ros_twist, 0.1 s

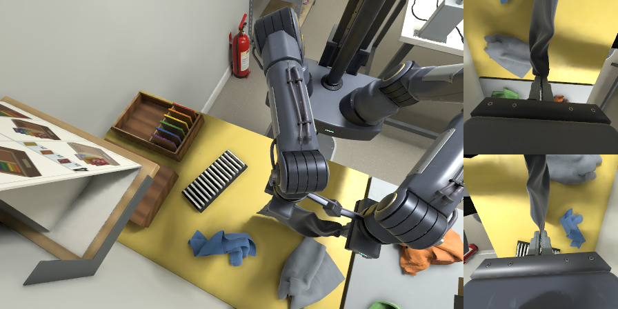R 584 -33 233, 0 0 -100, 100 0 0, 3. L 580 146 214, -1 0 -100, -100 0 1, 3. Base. Camera 740 -70 801, -36 -21 -91, -43 90 -4

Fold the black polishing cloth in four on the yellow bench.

right_twist: {linear: {x: -0.051, y: -0.003, z: -0.075}, angular: {x: 0.00, y: 0.00, z: 0.00}}
right_gripper: {position: 0.005}
left_twist: {linear: {x: 0.020, y: -0.002, z: -0.053}, angular: {x: 0.00, y: 0.00, z: 0.00}}
left_gripper: {position: 0.005}
cmd_vel: {linear: {x: 0.000, y: 0.000}, angular: {z: 0.00}}
